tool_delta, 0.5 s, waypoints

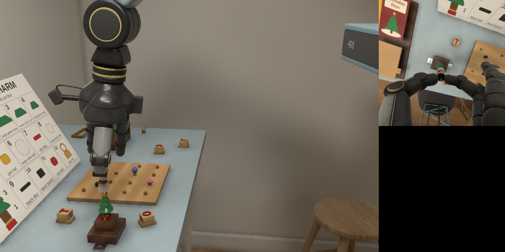R -171 311 685, -14 99 2, -12 -4 99, 12, tips 0 -20 158, 30 98 175, 0 15 160, -30 98 175. Base. Camera 1261, 0 31 95, 100 0 0

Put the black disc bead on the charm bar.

R499500506500500500502t500499500i500500500m500501500r500500500 B500500500
